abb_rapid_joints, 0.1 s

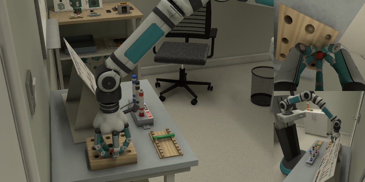R joints -18 65 69 0 46 -62, 686 206 55, 0 0 -100, 18 98 0, 30, tips 0 -23 147, 22 -7 146, 13 19 146, -14 19 146, -22 -7 146. Torso joints 774. Base. Camera 490 1110 714, 11 -89 -44, -99 -11 -3
MoveAbsJ [-18.0,64.6,68.9,0.4,46.4,-61.8], vmax, fine, tool0;
g_MoveTo 29.7;
Set_thumb [0.0,-22.7,146.8];
Set_index [21.8,-7.4,146.2];
Set_middle [13.3,18.6,146.4];
Set_ring [-13.6,18.6,146.2];
Set_little [-21.9,-7.1,146.1];
Set_torso [774.4];
Set_base [0.0,0.0,0.0];

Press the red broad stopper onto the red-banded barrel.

MoveAbsJ [-18.0,64.6,68.9,0.4,46.3,-61.9], vmax, fine, tool0;
g_MoveTo 25.0;
Set_thumb [0.0,-18.7,146.8];
Set_index [19.8,-6.4,146.2];
Set_middle [11.3,15.6,146.4];
Set_ring [-11.6,16.6,146.2];
Set_little [-19.9,-6.1,146.1];
